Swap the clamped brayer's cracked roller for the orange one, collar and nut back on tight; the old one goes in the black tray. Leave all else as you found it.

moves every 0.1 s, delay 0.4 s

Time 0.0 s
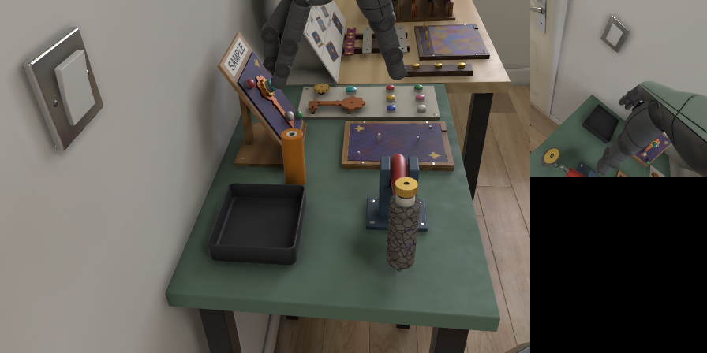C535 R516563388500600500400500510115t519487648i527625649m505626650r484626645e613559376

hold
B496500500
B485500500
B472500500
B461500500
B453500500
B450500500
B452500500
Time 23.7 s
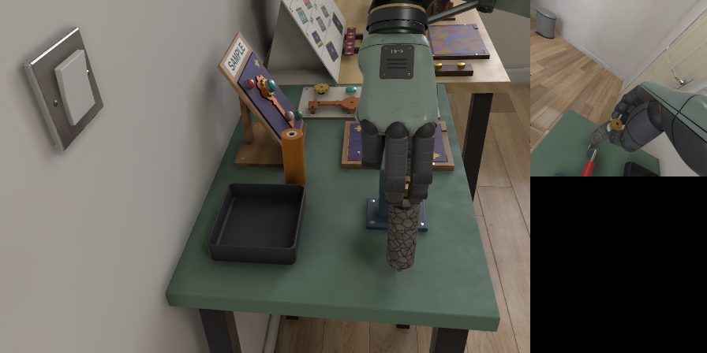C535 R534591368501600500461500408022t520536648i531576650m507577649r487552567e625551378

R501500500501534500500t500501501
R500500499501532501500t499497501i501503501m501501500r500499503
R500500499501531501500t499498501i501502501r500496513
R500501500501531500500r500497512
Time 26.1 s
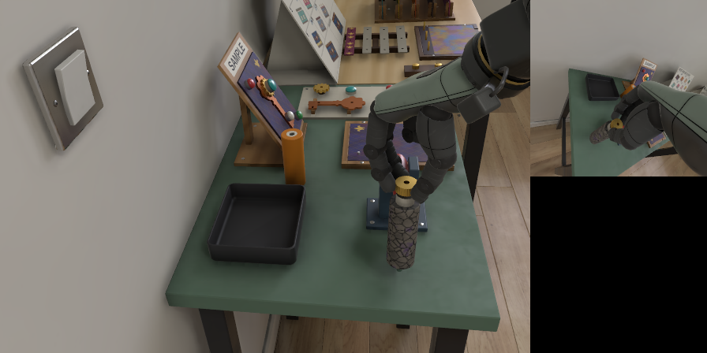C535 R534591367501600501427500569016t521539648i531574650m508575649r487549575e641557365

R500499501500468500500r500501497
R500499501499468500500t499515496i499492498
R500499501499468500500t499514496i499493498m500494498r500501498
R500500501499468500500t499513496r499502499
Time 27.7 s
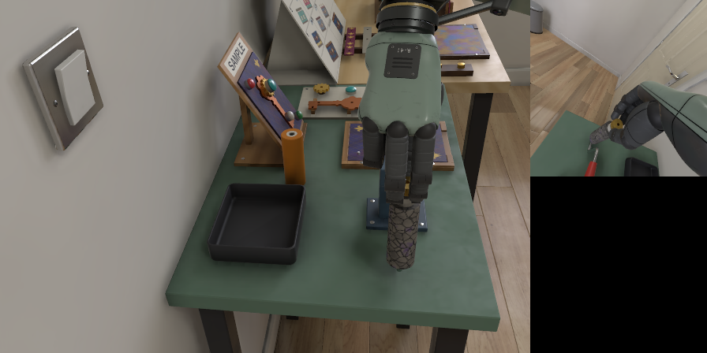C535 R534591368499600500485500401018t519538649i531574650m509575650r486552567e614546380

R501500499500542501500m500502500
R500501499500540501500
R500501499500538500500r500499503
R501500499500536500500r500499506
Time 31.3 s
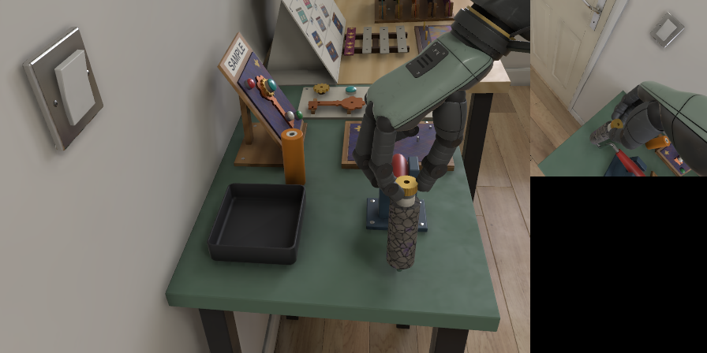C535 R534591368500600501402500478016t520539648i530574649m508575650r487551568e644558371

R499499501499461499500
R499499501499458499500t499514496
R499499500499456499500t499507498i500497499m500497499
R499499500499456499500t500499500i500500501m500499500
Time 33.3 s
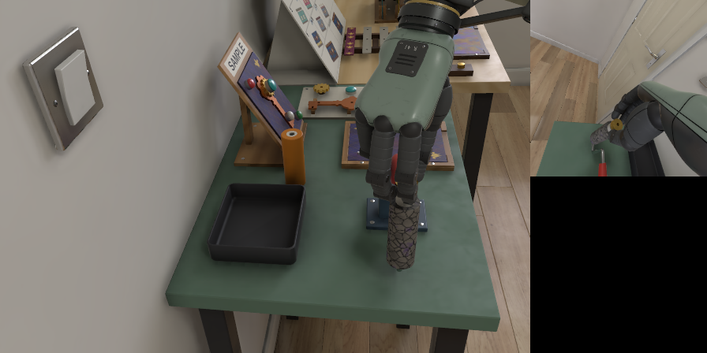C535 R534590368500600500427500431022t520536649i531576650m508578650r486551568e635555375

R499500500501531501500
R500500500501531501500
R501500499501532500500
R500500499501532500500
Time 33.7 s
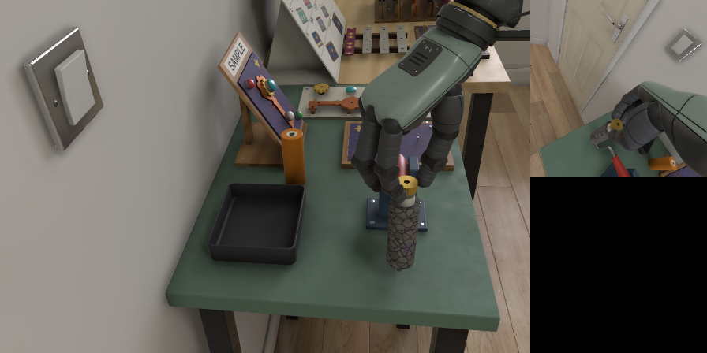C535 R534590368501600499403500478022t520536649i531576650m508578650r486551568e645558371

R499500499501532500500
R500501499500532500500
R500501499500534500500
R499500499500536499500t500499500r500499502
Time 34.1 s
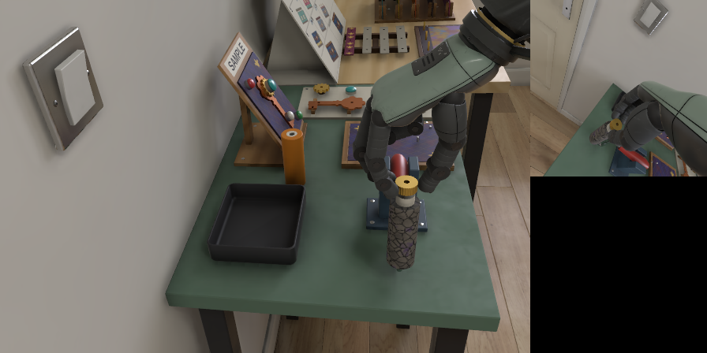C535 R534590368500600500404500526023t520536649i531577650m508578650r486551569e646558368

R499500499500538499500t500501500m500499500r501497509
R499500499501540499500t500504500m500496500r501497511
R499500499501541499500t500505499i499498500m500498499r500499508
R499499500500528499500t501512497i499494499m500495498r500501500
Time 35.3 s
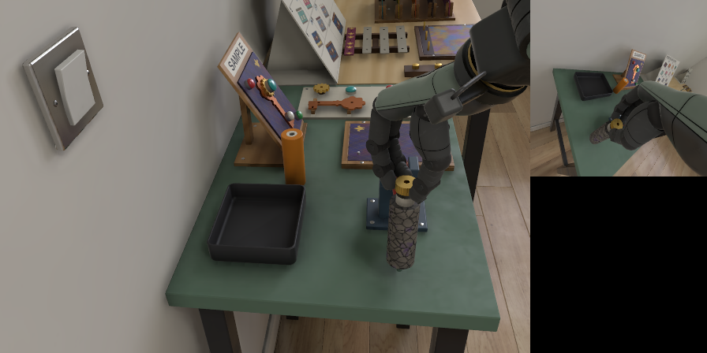C535 R534590367500600501441500581016t520539648i531574650m508574649r487549574e638556363

R500499500499468500500t500517495r500501497
R500499500500468500500m500493497
R500500500500468501500r500501498
R500500501499469500500
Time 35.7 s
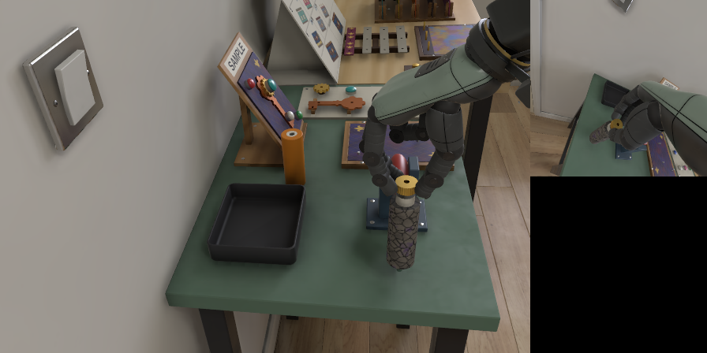C535 R534590368500600500407500538016t520539648i530574650m507574649r486550570e646558368

R500499501499469500500t500515496i499493498m500495498r500501499
R500500500499468500500t500514496i499493498
R500500500499467499500t500513496i499494498
R500500500500465499500m500495498
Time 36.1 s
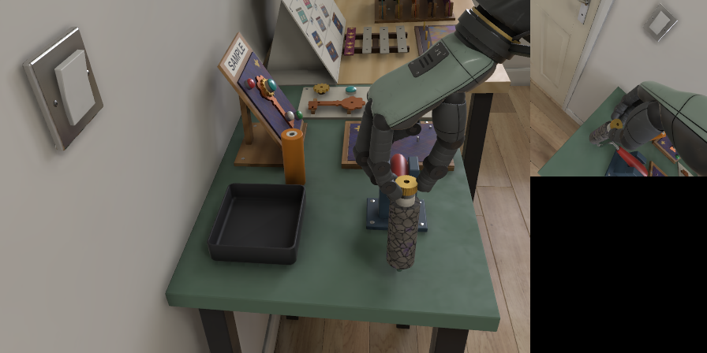C535 R534590368500600501401500490016t520539648i531574650m508574649r486551568e645558371

R499500500500463500500t500512496
R499500500500461500500
R500500500500459499500
R499499500500458499500t500506498i499497499m500498499
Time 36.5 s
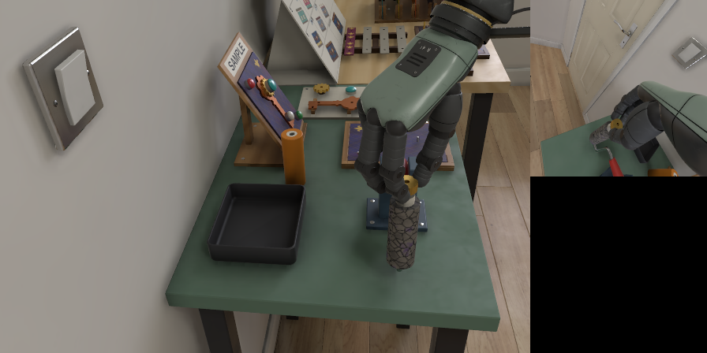C535 R534590368500600500418500443017t520539648i531574650m508574649r486552567e636556375

R499499500500457499500t500500501i500501500m500499500
R500499500500470499500t500499500m500501500
R500500500500505499500
R501500500500533499500t500500499i500501500m500502500
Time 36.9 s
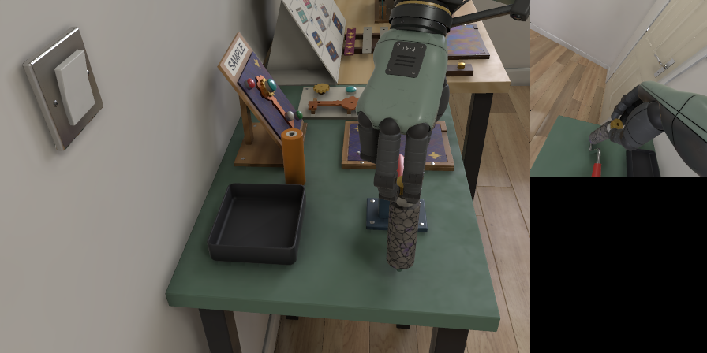C535 R534590368499600500466500406017t520538648i531574650m508574649r486552567e619549380

R502499500500543500500t500499500m500502500
R502500500500544500500t500499500i500502500m500502500
R501501499500541500500
R500501499501538501500
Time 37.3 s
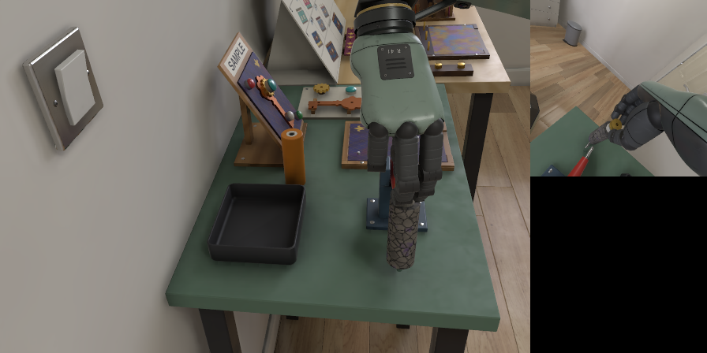C535 R533591368500600500483500401020t519536649i531576650m508575649r486552567e618548380

R500500500501537501500
R500500500500536501500r500498505
R500500499500534501500t500499500r500497508
R501500499501532501500r500498509
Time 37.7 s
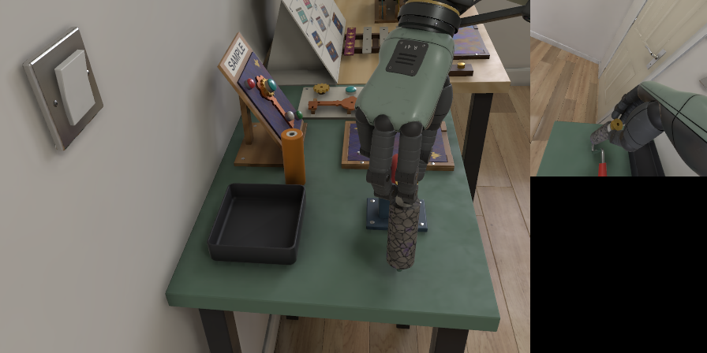C535 R534590368501600500428500431024t519535648i531578650m508578650r486552567e635555375

R500500499501532501500r500499507
R500500499501532500500r500500505
R500500500501532500500
R500500500501532500500
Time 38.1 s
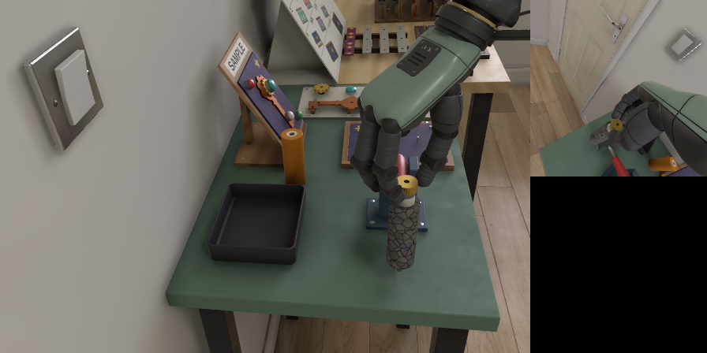C535 R534590368500600499403500477024t519535648i531578650m508578650r487549573e645558371

R500500499501532500500
R499500499501533500500
R499500499501534500500
R499499499501536500500
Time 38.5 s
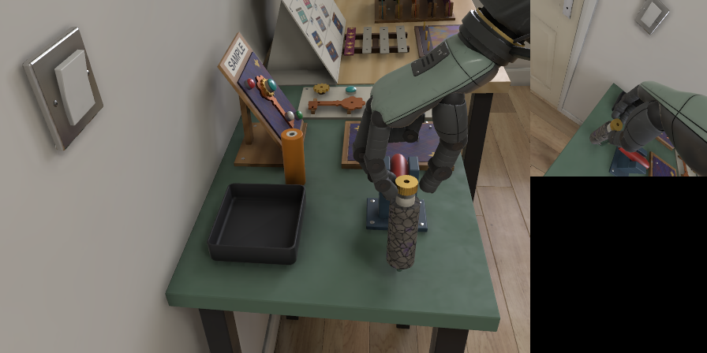C535 R534590368500600500402500520025t519534648i531578650m508578650r487549579e647558369

R499499500500539500500i500499500
R499500500500540500500t500504500i500496500m500496500
R499500499501541499500i500495500
R499499499501529499500t500504500m500496500
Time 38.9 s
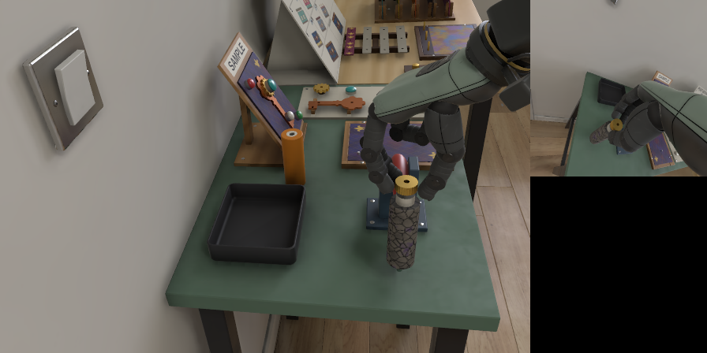C535 R534591368500600500429500570025t519534648i531578650m508578650r486549579e639557364

R500499500501495499500t501502499i499499499m500499499
R501499500500467499500t502509497i499496498m500495497r500500498
R502499500500460500500t502516495i498493497m500492496r500500496
R501499501500460501500t501518494i498491497m500491496
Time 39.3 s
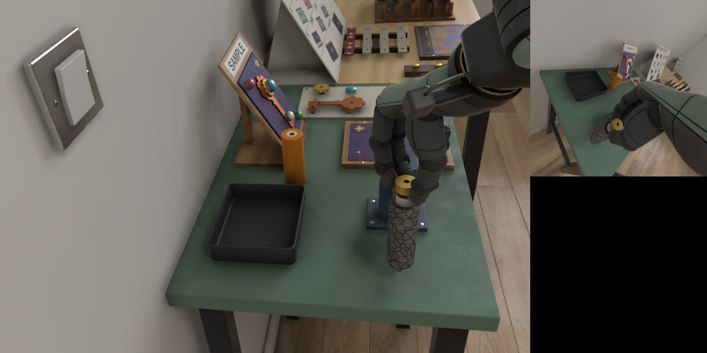C535 R533590367499600500480500598020t519536649i531575650m508576650r486549579e625551359

R500499501500462501500r500500497
R500499500500464501500t499517495r500500497
R500498501500466501500m499492497r500500497
R500498501500467501500r500501497
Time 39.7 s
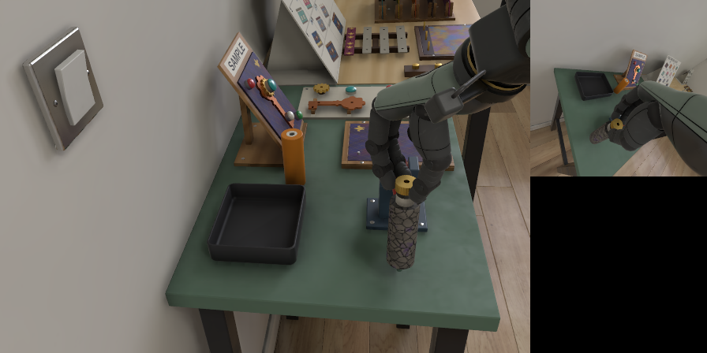C535 R534591367500600500440500580017t521538648i531574649m508575649r487549576e638556364

R500499501499468500500t499517495r500501497
R500499501499469500500
R500499501500469501500t499511497i500494498m500495498
R500499501500468501500t500503500i500499500m500499500r500500501
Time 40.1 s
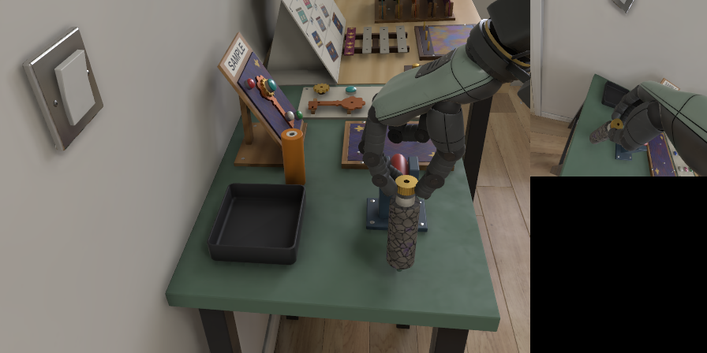C535 R534591368500600501407500537017t521539648i530574649m508574649r487549573e646558368

R500499501499468500500t500499500i500501500m500501500
R499499501499471500500
R499499500499483500500t500499499i499501499m500501499
Ri500501500m500501500
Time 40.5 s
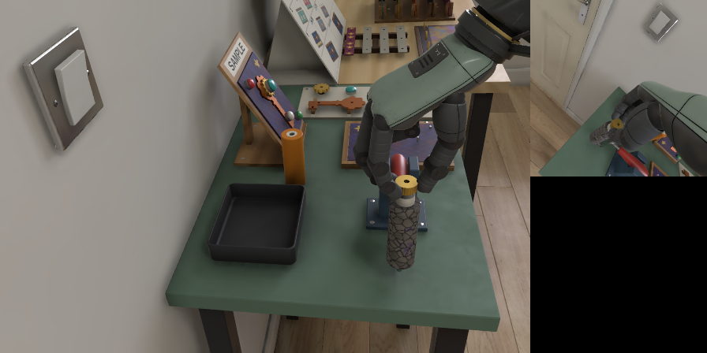C535 R534591368500600501401500489017t521538648i531574649m507574649r487550570e645558371

hold
R500500500500500499500
Ri500499500
R500500500500500500500
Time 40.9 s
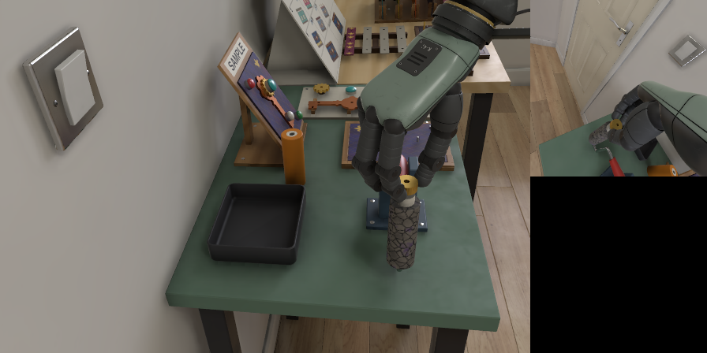C535 R534590368499600500410499457021t521536648i530576649m507575649r486550571e641557373

R500500500500503500500
R501500500500515500500t499501500
R501500499500527500500
R500500499500532500500
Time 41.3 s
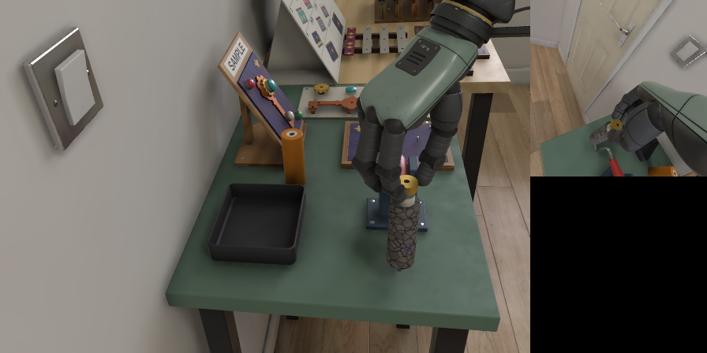C535 R534590368500600500410500457021t521536648i530576650m507576649r486550571e641557373

R500500499501532500500
R500500500501531500500t501501500
R500500500500531500500
R500501499500532500500
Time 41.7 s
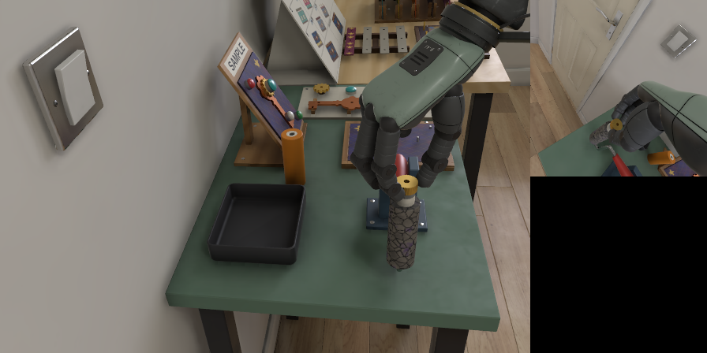C535 R534590368500600499401500484021t520536648i531576650m507577649r486550571e645558370

R500501499501533500500i499500500
R500500499501533500500
R499500499501535499500
R499500500500537499500i500499499
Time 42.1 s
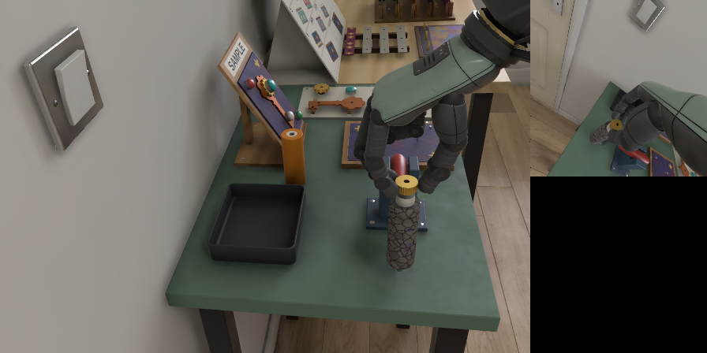C535 R534590368500600499405500532021t521536648i531576650m507576649r486550571e646558367

R499500500500539499500t498498501i501501500m501499501r500498508
R499500499500541499500t499499500m501501500
R499500499501539499500t500507499i500497500m500497499r500499505
R500500499501510499500t501516496i499492498m500493497r500501497
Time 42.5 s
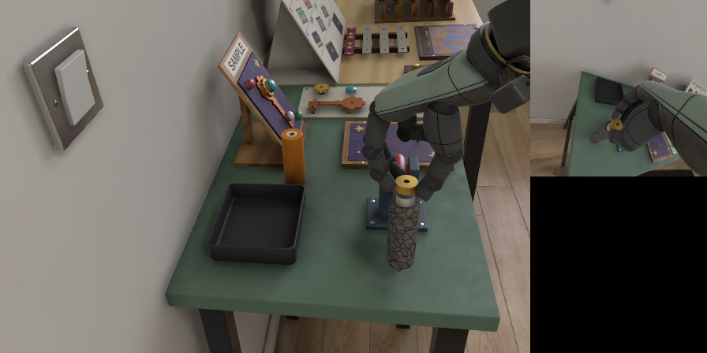C535 R534590368499600500430500571021t521536648i530577650m507576649r486550571e640557364

R500500500500476499500t501520494i499490497m499491496r500500496
R502499501499462499500t502517495i499493498r500500496
R502499501500460500500t501517495i499493498m500491497r500500497
R500500501500460500500i499492498r500501497
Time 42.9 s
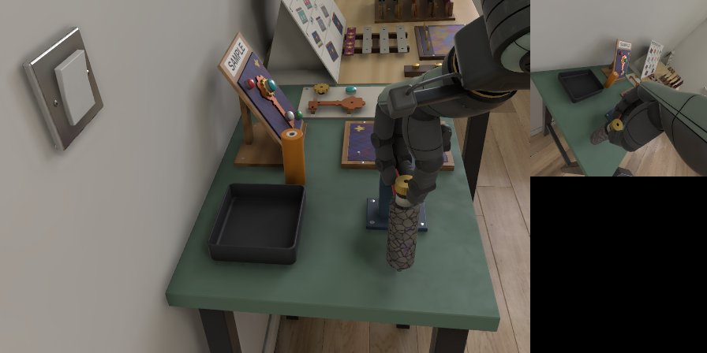C535 R533590367499600501484499599020t520537648i530576649m508576649r487548579e626552359

R500499501500462500500r500501497
R500499501499465501500r500501497
R500500501499467501500
R500500501500468501500r500501497
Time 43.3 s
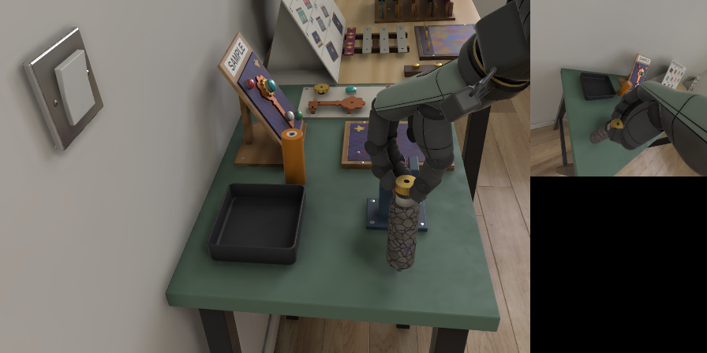C535 R534590367500600500434500575016t522539648i530575649m508575649r487549573e640557364

R500500501500468501500
R500500501499468500500
R500500501499468500500t498517494r500501499
R499500501499468500500
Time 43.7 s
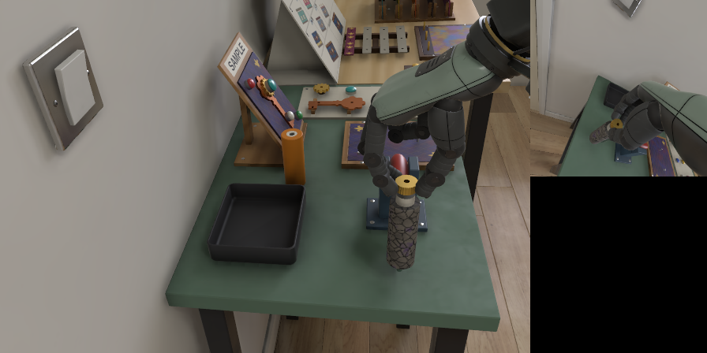C535 R534590368500600500405500532016t522539648i531574649m508574649r486550570e646558368

R499499500499468500500
R499499500499467500500
R499500501500465500500
R499500501500463500500
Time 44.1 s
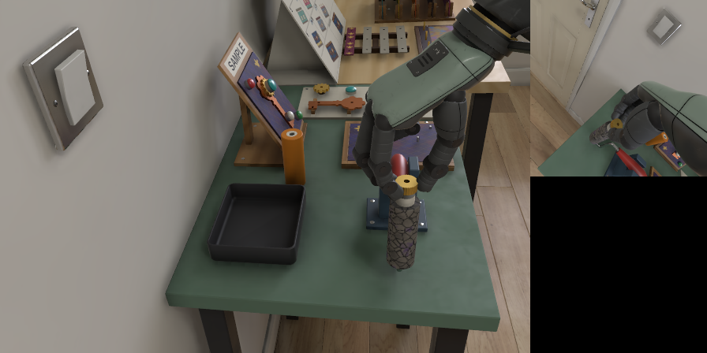C535 R534590368500600500401500483016t521539648i531574649m508574649r486551568e644558371

R499499500499462499500
R499499500499459499500
R499500501499457499500t499511497i499495499m500495498
R499500500500456499500t500503500i500499500m500499500
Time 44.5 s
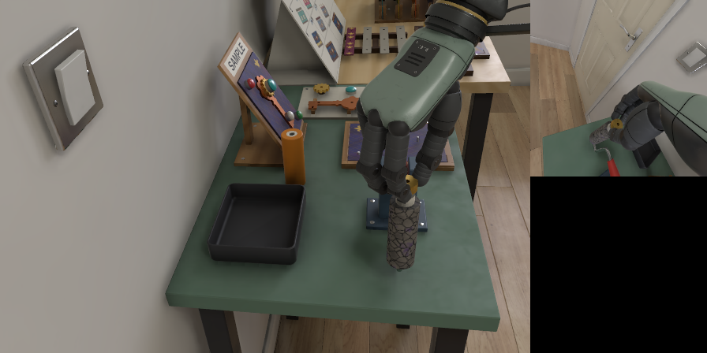C535 R534590368499600501423500436016t521539648i531574649m508575649r486551567e634555375

R499499500500460499500t500499500i500501500m500501500
R499499500499490499500
R500500500499524499500t500500499i500501500m500501500
R502500500500540500500t500500499i500501500m500501500
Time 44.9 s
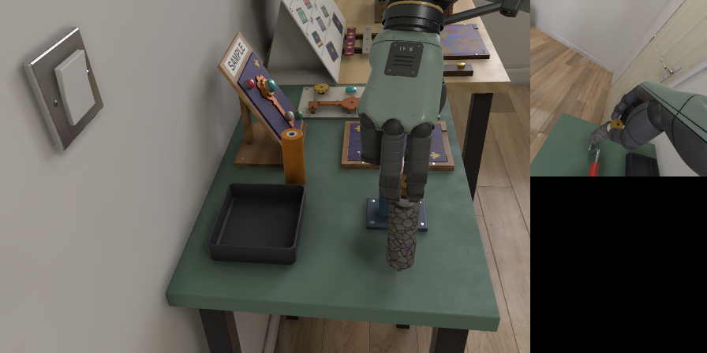C535 R534590368499600500475500403017t521539648i531574650m508575649r486551567e616547380

R502499499500543500500m500501500
R501499499500543500500
R500500499500540501500
R500501499500537501500
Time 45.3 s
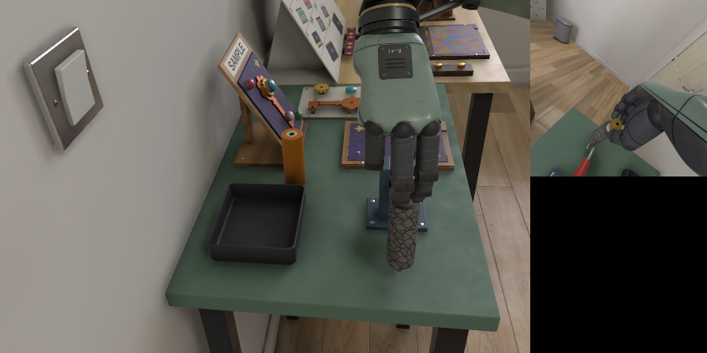C535 R533590368500600500474500404021t520536648i531576650m508576649r486551567e621550379

R501500499500536500500
R501500499501534500500t500500501
R500500499501532501500
R499500499500532501500
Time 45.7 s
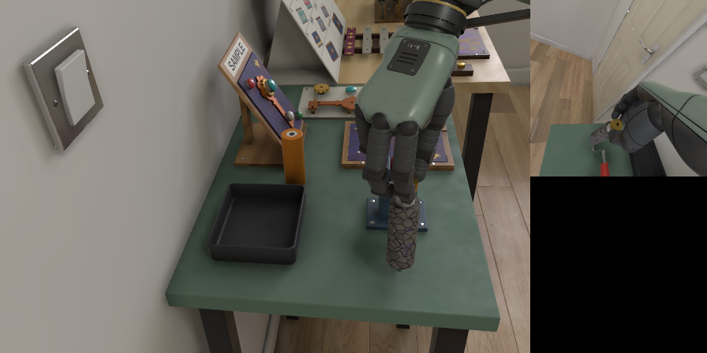C535 R534590368500600500422500438022t521536648i531577650m508577650r486551567e637556374

R500500500500532500500
R500500500501532500500
R500501499501532500500
R500501498501532500500
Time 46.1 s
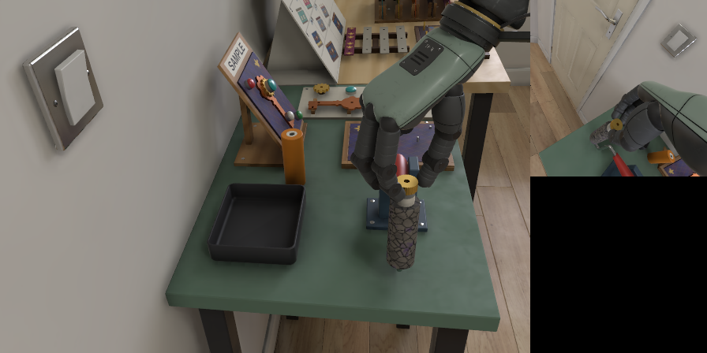C535 R534590368500600500401500484022t521536648i531577650m508577650r486551567e645558370

R499500499501532500500
R499500499501533500500
R499500499500535499500r500500501
R499500499500537499500
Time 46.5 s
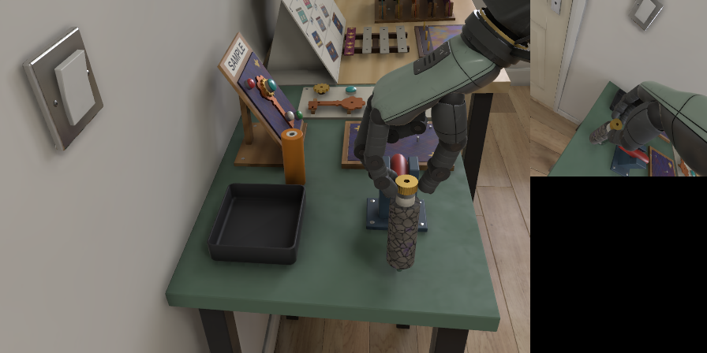C535 R534590368500600499406500533022t521536649i531577650m508577649r486551567e646558367

R499500499501539499500t499502500i500498500m500498500r500497512
R499500499501541499500i499500500m500499500
R499500500500538499500t500509498i499496499m500496499r500499507
R500500500500509499500t502517495i499493498m500493497r500501498
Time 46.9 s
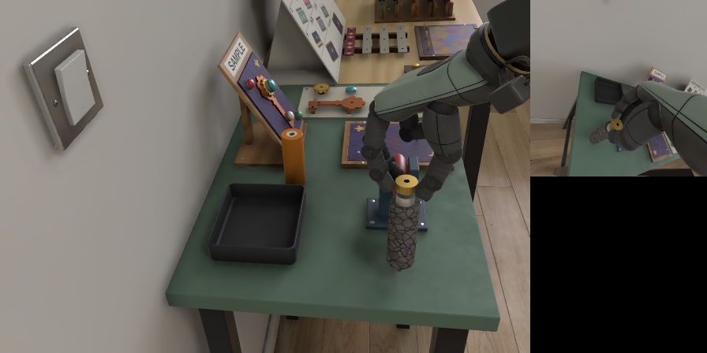C535 R534590368499600500430500571022t521536649i531577650m508577649r486551568e640557364

R500500500500476499500t503520493i499491497m499491496r500500496
R501499501500461499500t502518494r500500497
R502499501500459500500t502518494i499492498m500491497r500500497
R501499501500461501500m500491497r500500497
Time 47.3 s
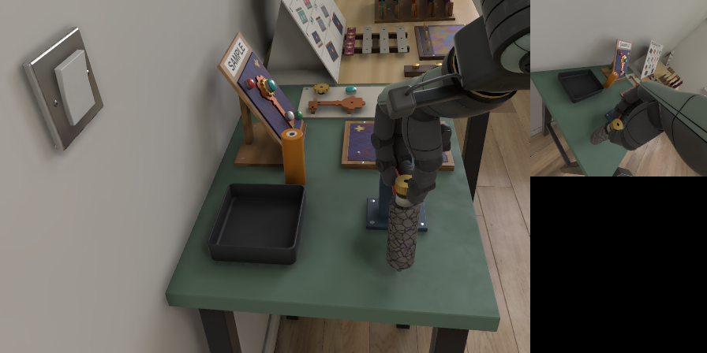C535 R533590367499600500483500599019t519538648i530575649m508576650r486549578e626552359

R500499501500464501500r500501497
R500499501500465500500r500501497
R500499501499466500500
R500499501499467501500t500518494r500501497
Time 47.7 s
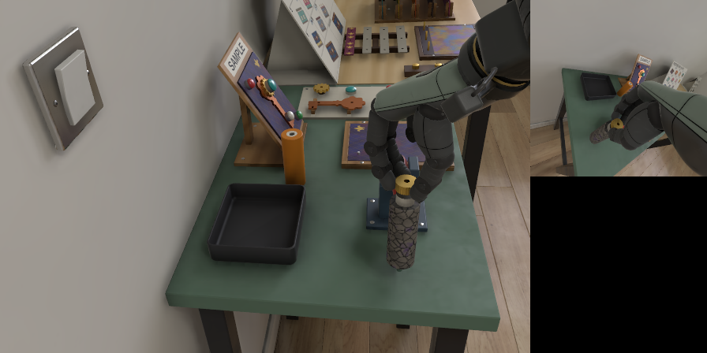C535 R534590367500600500433500574017t521539648i531574649m508575649r487549573e640557364

R500499501500468501500
R500499501500469500500t500515495i498493498m500493497
R499499501499468500500t500506498i499497499m500497499r500500501
R499499501499467500500t500499500i501500500m500500499
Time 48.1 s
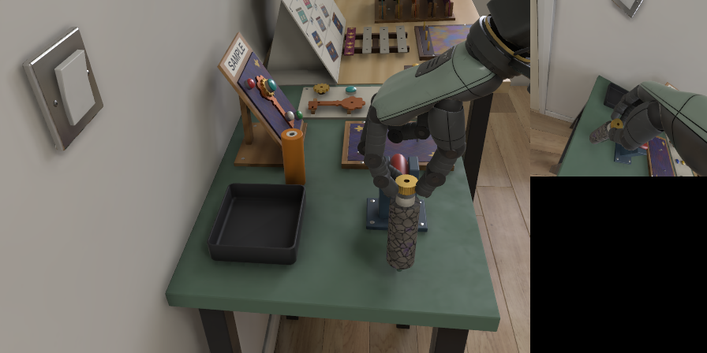C535 R534590368500600500405500531016t521539648i531574649m508575649r486550570e647558368

R499499501499468500500i500501500m500501500
R499499501499477500500i500501500m500501500
Rt499500500i500501500m500501500
R500500500i500501500m500502500
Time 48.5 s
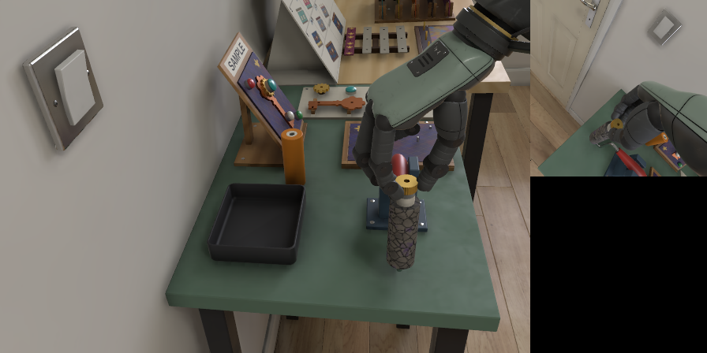C535 R534590368500600501402500482018t521538648i531574650m508575649r486551569e644558371

Rm500501500
R500500500t500500499
R500500500500510500500
R500500500500523500500
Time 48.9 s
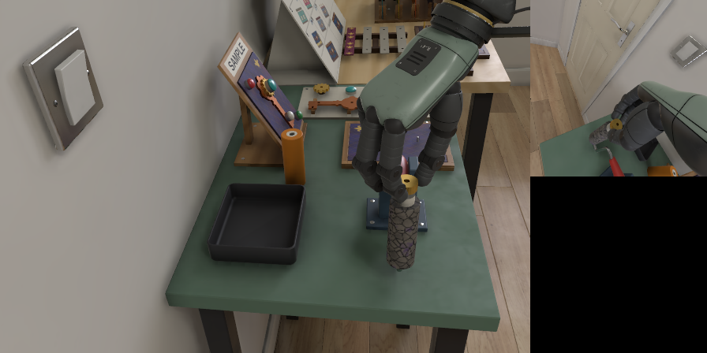C535 R534590368500600500410500457021t521536648i531576650m508576649r486551569e641557373

R500499499500530500500t500501500
R501499498500532500500
R500500499501532500500
R500500500501532500500
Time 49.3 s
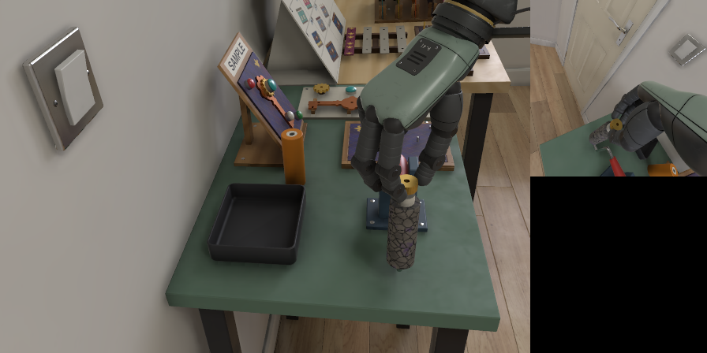C535 R534590368500600500405500468022t521536648i531577650m508577649r486551569e644558371

R500500499500532500500
R499500499500532500500
R499500499501533500500
R500500499501535500500
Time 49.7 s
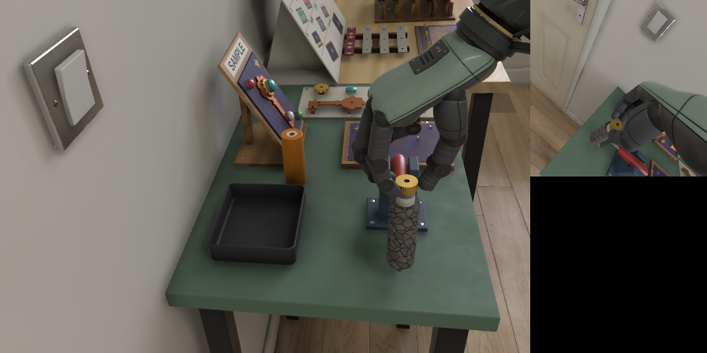C535 R534590368500600500401500515022t520536648i531577650m508577649r486551569e647558368

R500500499500536499500
R499500500500538499500t499498501r500498510
R499500500501541499500m500497501
R499499499501542499500m500496500
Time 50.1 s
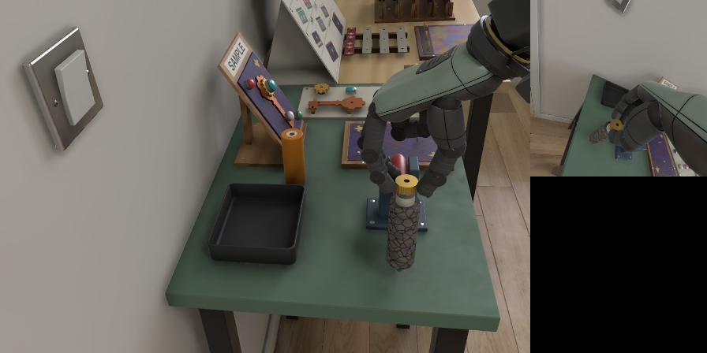C535 R534590368499600500421500562022t520536648i531577650m508577649r486551569e641557365

Rt500501500m500499500
R500500500500488499500t500508498i499497499m500499498r500500499
R501500500500464499500t501514497i499494499m500496498r500500496
R502499500500458499500t501517495i499492498m500493497
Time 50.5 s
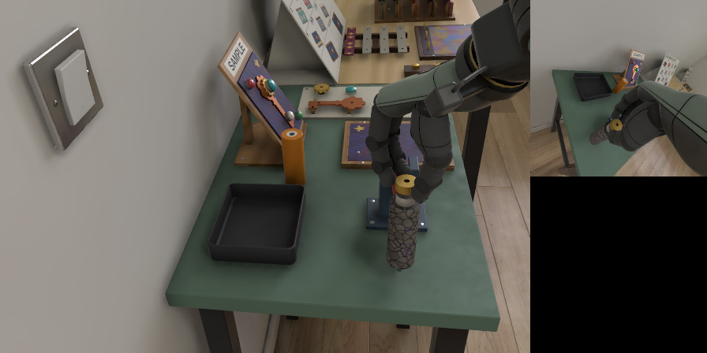C535 R534590368499600500470500596023t520534649i531577650m508576650r487549578e627552359

R501499501500459500500r500500496
R500499501500462501500i499492498m500492497r500500497
R500499501500465501500t499514496r500500497
R501499501499466501500i498494498r500501497
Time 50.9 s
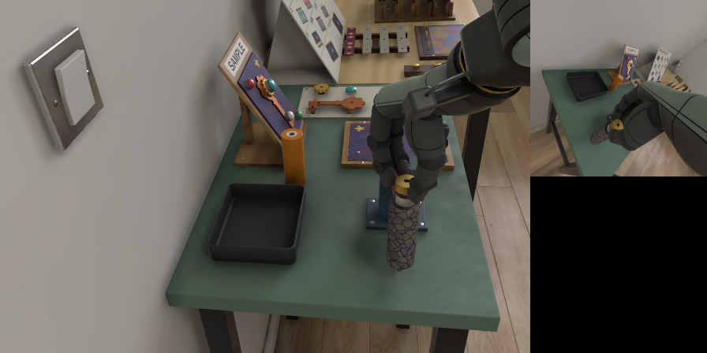C535 R534590367500600500450500587018t521538648i531575650m508576649r486549577e635555362

R501499501499467500500r500501497
R500499502500468500500
R500500502500468500500t501514496r500501497
R500501501499468500500
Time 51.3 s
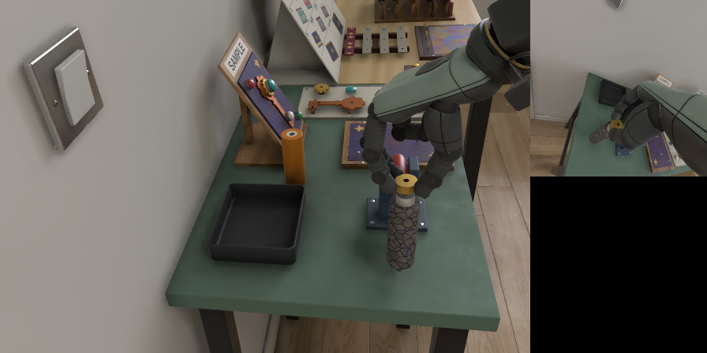C535 R534590367500600501411500546016t520539648i531573649m508576649r487549573e645558367

R500500501499468500500
R500500502499468500500r500501499
R499499501499467500500
R499499501499466500500
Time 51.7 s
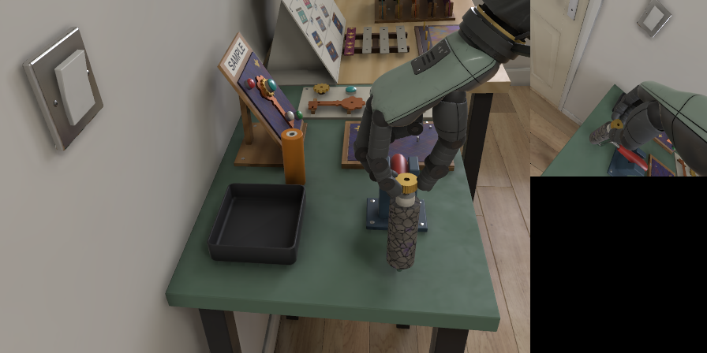C535 R534590368500600501400500498017t520539648i530574649m508576649r486550569e645558370

R499499501499465500500
R499500501499465500500
R499499501500466500500
R499499501500467499500
